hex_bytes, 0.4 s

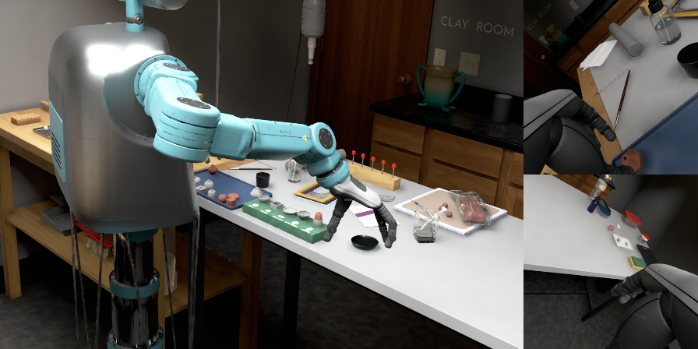R 215 607 1282, 0 100 1, 100 0 -2, 96, tips 15 -12 123, 21 106 124, 4 106 125. L -122 764 2172, 0 100 0, -68 0 -74, 22, tips 15 -21 124, 15 -73 125, 7 -44 74. Base. Camera 829, 1 35 94, 100 -4 0

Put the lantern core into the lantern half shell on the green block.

8008008008008008000008008008008008008008008008007D07F180D8037FF7EEC5D800800800800800800800800800800800800
